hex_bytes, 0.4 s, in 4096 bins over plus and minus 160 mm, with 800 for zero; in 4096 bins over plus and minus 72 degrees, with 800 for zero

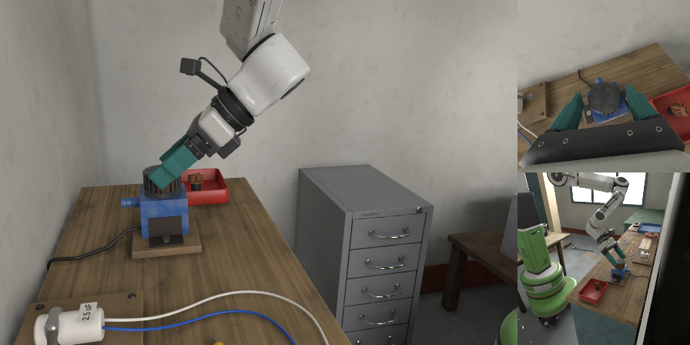R -138 208 622, -74 67 -3, -3 0 100, 76. Camera 1100, 1 32 95, 100 -2 0

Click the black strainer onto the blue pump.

85980E472800800800307
